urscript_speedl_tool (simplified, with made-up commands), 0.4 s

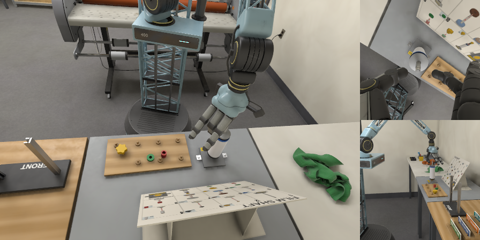R 207 489 410, 3 100 -3, -75 0 -67, 56, tips 0 -41 165, 30 120 161, 0 38 167, -30 124 158. Base. Camera 701, 8 75 65, 99 -11 0

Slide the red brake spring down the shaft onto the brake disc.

speedl(in_tool([-0.092, 0.057, -0.016, -0.06, 0.28, 0.59]), a=5)
rq_move(161)
set_thumb([0.000, 0.000, 0.000])
set_index([0.000, 0.000, 0.000])
set_middle([0.000, 0.000, 0.000])
set_ring([0.000, 0.000, 0.000])
set_base([0.000, 0.000, 0.000])
